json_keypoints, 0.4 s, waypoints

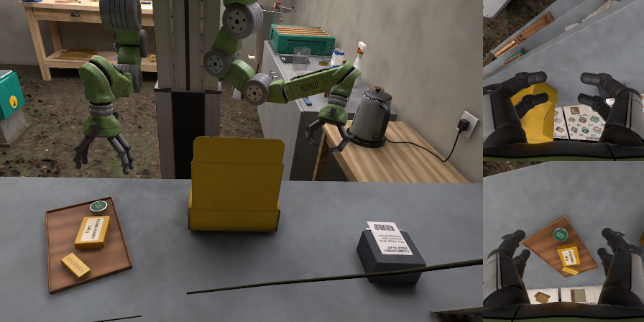R 452 -201 128, 18 -4 -98, 14 99 -1, 119, tips 19 -67 147, 18 68 147, -18 68 147, -18 -68 147. L 340 470 127, 43 -25 -87, 50 86 0, 46, tips 18 31 130, 18 -31 131, -18 -31 131, -18 31 131. Base. Camera 1275 99 674, -84 9 -54, 7 100 6
{"right": {"points": [430.6, -196.4, 245.6, 441.9, -270.0, 128.6, 461.9, -132.5, 126.7], "thumb": [18.7, -67.3, 146.9], "index": [18.4, 67.7, 147.2], "middle": [-18.4, 67.5, 147.2], "ring": [-18.4, -67.7, 147.1]}, "left": {"points": [288.3, 500.0, 231.3, 356.8, 498.4, 127.5, 323.9, 441.7, 127.3], "thumb": [18.4, 30.6, 130.4], "index": [18.4, -31.0, 130.6], "middle": [-18.4, -31.1, 130.8], "ring": [-18.4, 30.8, 130.6]}, "base": [0.0, 0.0, 0.000]}

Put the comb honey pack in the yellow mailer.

{"right": {"points": [529.0, -200.6, 240.0, 546.5, -257.7, 122.0, 548.3, -146.2, 120.9], "thumb": [18.7, -56.8, 146.8], "index": [18.4, 50.2, 147.1], "middle": [-18.4, 50.1, 147.1], "ring": [-18.4, -50.5, 146.9]}, "left": {"points": [289.6, 499.3, 231.1, 358.1, 497.6, 127.3, 325.2, 441.1, 127.2], "index": [18.4, -30.7, 130.5], "middle": [-18.4, -31.6, 130.7], "ring": [-18.4, 31.2, 130.8]}, "base": [0.0, -0.1, 0.000]}
